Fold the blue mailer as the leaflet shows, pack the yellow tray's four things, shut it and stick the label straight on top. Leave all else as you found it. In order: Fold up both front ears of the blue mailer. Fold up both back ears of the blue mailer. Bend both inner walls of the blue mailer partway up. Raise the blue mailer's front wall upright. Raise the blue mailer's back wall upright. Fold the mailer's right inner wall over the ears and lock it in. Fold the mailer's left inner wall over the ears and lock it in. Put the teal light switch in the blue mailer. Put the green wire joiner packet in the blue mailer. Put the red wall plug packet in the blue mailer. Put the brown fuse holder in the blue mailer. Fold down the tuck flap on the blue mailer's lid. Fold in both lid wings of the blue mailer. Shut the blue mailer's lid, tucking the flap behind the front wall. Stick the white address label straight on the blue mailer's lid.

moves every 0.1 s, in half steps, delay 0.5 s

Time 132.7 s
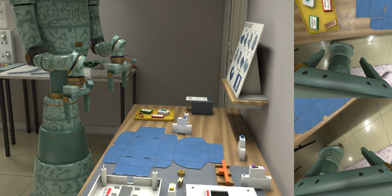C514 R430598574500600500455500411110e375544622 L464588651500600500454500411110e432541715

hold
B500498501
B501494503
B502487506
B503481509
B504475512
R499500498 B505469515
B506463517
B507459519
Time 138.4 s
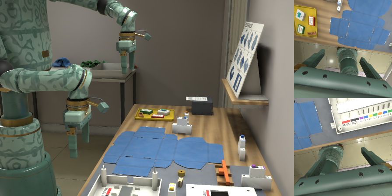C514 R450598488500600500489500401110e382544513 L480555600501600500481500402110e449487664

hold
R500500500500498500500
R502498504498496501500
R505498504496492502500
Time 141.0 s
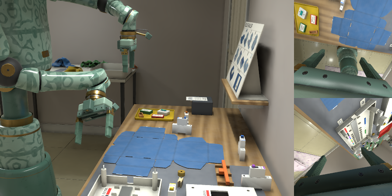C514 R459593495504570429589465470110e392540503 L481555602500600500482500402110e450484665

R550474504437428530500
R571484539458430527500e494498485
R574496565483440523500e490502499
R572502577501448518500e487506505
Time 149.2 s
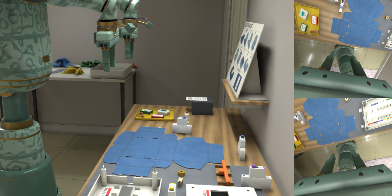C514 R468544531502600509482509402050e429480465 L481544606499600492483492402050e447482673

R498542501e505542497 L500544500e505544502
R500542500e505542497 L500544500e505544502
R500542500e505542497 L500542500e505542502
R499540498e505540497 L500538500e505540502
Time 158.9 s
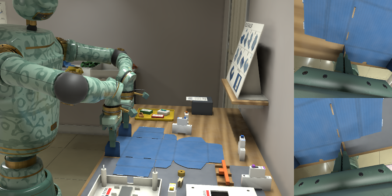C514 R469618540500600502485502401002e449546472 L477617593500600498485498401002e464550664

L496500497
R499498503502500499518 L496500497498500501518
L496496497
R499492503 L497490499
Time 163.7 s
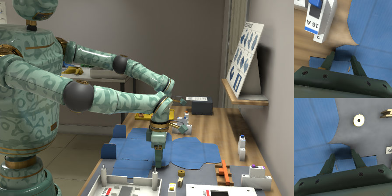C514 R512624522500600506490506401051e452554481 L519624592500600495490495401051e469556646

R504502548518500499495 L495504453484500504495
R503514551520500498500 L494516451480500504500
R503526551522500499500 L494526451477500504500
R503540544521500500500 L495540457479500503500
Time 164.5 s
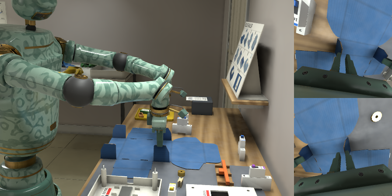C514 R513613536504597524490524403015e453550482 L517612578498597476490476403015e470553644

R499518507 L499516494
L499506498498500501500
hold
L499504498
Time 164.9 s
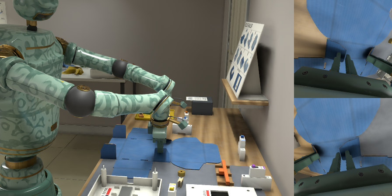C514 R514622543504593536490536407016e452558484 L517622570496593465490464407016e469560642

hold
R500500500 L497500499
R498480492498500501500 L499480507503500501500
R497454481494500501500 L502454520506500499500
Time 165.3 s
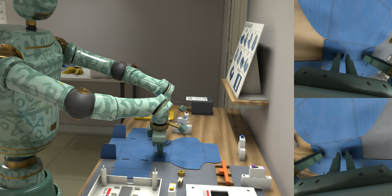C514 R514625544504593537491537408016e451561486 L516625569496593463490463408016e468563640

R495430462487500500500e503446471 L503430539512500498500
R490422444483500502540 L499422557520500498540
R474432435479498503540 L485432569521500497540
R452452433479498503540 L468452575520500498540
R436468432481500503525 L450468580521500500524
R425480429481500503500 L440480583521500500500
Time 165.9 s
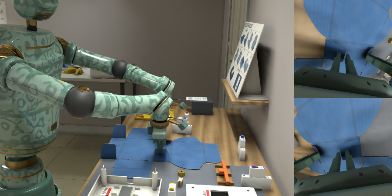C514 R514620542504594535491535407016e452558484 L517620571497594465490465407016e469560642

R426498427483500502500 L442500586516500500500
R435518426488500502500 L451518586512500500500
R444540430490500503500 L461538583510500501500
R455552438493500504500 L469552572507500501500
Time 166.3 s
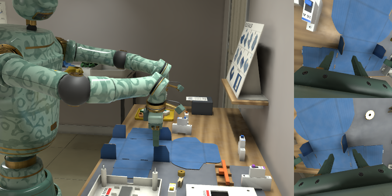C514 R508606529503598521491521403064e449546474 L514606585499598479490479403068e469550653

R474558462 L480560543
R490556485498500501500 L492556515503500501500
R496534497 L499534503
hold
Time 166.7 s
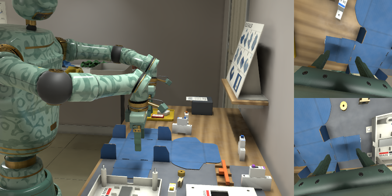C514 R493606514502600510490510401080e440543459 L502605604500600490490490401081e462546669

hold
R500498500
R500502500 L500502500
R499514503 L499514498
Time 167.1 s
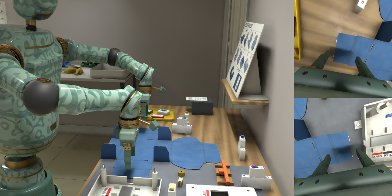C514 R487618505501600506490506401080e434548454 L498618614500600494490494401081e457552676

R497526504 L498526496
R497532504498500501500 L498530496
R498530505 L498530496502502499500
R498526505 L498526496
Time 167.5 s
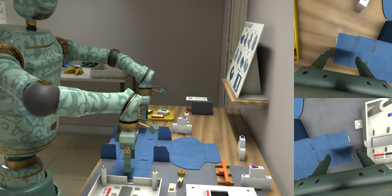C514 R487619505501600506490506401080e434549454 L498619614500600494490494401081e457552675

R498520505 L497520495500500500500
R500510513 L497512486
R502506524 L496504477
R501504522 L497502479
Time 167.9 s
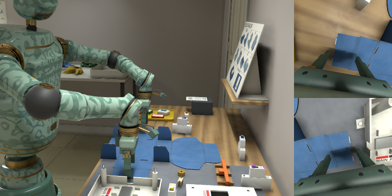C514 R487624505500600506490506401080e434551455 L498624613500600494490494401081e457555674

R500500513 L499500489
R500488509 L499488494
R500474512 L498474492
R500462516 L497462486
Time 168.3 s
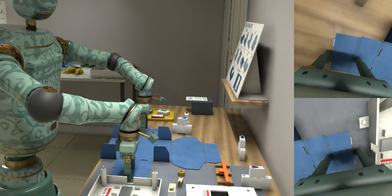C514 R487628507501600505490505401080e435553457 L498628612500600496489496401082e458557672

R501458522 L496458480
R501458531 L494458469
R501466531 L496466468
R499492510 L497492490
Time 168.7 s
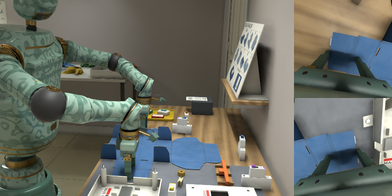C514 R487628509500600504490504401081e437553458 L497627610500600496490496401081e459557671

R496520480 L502520520
R494532464 L503530535
R495530462502500499500 L502528538
R496530477 L499532523
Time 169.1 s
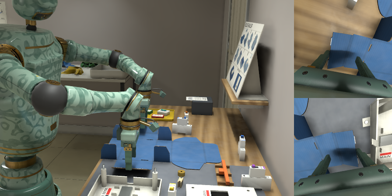C514 R487619511500600504490504401081e438549458 L497619607500600497490497401082e461552670

R498532496 L500534504
R501522515 L499522485
R502506524502500499500 L496506475
R500484525 L496482477
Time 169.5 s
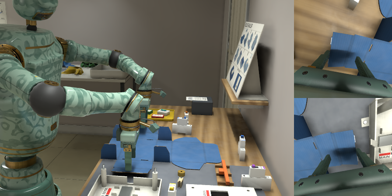C514 R487621508500600505490505401080e436550457 L498621610499600495489495401081e459553672

R500464521 L497464481497500499500
R502452524 L496454475
R502450529504500500489 L495450471496500502489
R503446530 L495446471496500500500
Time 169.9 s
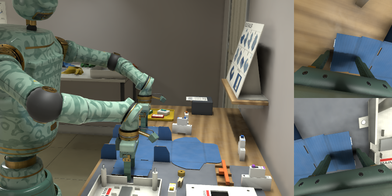C514 R487628507500600505490505401080e435553457 L498627611499600495489495401081e458557673

R502442533507500501490 L494442469494500501487
R501442540509500500500 L495442462492500502500
R503446546511498499485e516470512 L495446453489500501485
R505456554511500499500e520476521 L493456445489500501500e517478477
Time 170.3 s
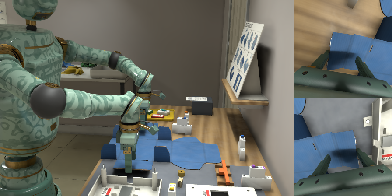C514 R487621511501600505490505401080e437550458 L497621607500600495490495401081e460554671

R504470562509500500485 L492472439491500500485
R505488563506500499500 L493488438493500499500
R505504559506500499500 L493502442494500501500
R504508550 L495508448
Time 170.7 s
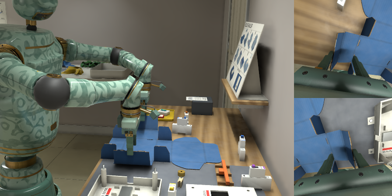C514 R488609518501600510490510401060e440545459 L496609601499600491490491401060e462548669

R503504535 L495506466
R498488488500500500500 L500488513502500499500
R493472440497500499510 L506472561502500499510
R490472419496500500500 L507470580504500498500
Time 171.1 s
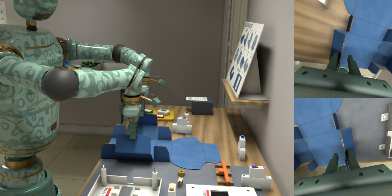C514 R489603531502599515490515402030e445541465 L495602588499599485490485402031e466545662

R491480416494500501500 L507480583504500500500
R493484424494500501500 L507484576507500501500
R493484440494500501500 L507484562509500500500
R496490463494500501500 L504490537
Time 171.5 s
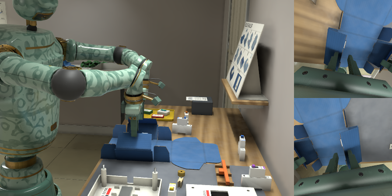C514 R490603536502599517490517402030e447542468 L494603582498599484490484402031e468545658

hold
hold
hold
R491498509501490497500 L477504487501500493490
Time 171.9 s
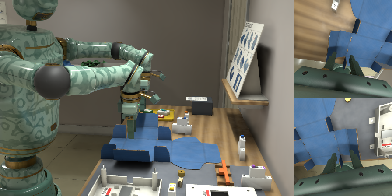C514 R488598519501599513490513401040e439538458 L496597599499599487490487401041e463541670

R485498518503480496500 L453514476503500485500
R479500525506474494500 L434522467505500479500
R480500529508468493500 L423524460505498477500
R477502533506464494500 L418526454506498474500
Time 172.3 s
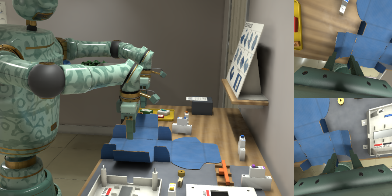C514 R488597514501599511490511401040e437537456 L497596604499599490490489401041e461540672

R475502534507466496500 L419526455504500475500
R477500533509466495500 L430522463503500480500
R477500533508466493500 L446516472503498485500
R477500533508466493500 L471508484502498492500
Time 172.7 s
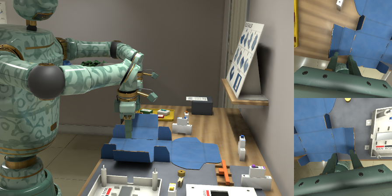C514 R485597518502599513503513401040e437538456 L488599599509599492489493401031e461541672

R477504533506466494500
R480506534506466490500
R484506534504468486500
R487506530502472483500
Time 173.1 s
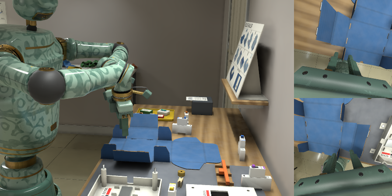C514 R480597525501598519530518406040e437541456 L471605590527596496489499401031e466543663

R489508531502472478500
R490508533501472477500
R492510532501474477500
R492510532503474476500
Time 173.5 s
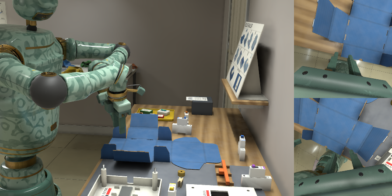C514 R475598533502597524554519418040e438544457 L468606588531595497490500401031e468543659

R492510532503472476500
R490510533501472477500
R490510533501474477500
R490510533501474477500
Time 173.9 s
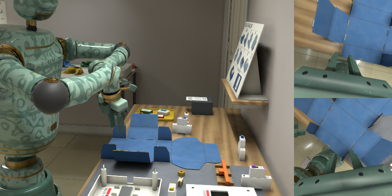C514 R473600540511596527573510433040e438548459 L468606588531595497490500401031e468543659

R490510533501472477500
R490510533501472477500
R490510533501472477500
R491510534501474477500
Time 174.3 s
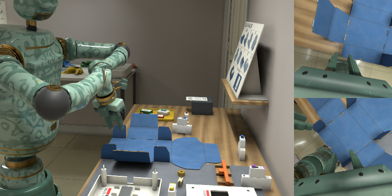C514 R471602547522593531586497450040e439554460 L468606588531595497490500401031e468543659

R490508533502474478500
R492506527501478481500
R495506521501482486500
R495504512502490492500
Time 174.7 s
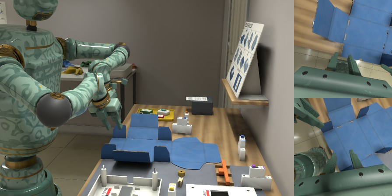C514 R470605554531588537593481469040e439559463 L468606588531595497490500401031e468543659

hold
hold
hold
L501512502500500491500
